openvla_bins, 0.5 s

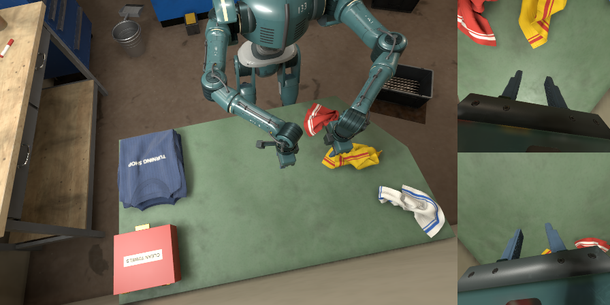R 200 28 894, 8 39 92, -15 -91 39, 44. L 388 -16 894, 9 38 92, 16 91 -39, 45. Base. Camera 1843, -8 -38 -92

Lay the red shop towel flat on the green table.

145 112 137 123 106 74 102 160 70 154 124 115 94 100 128 128 128
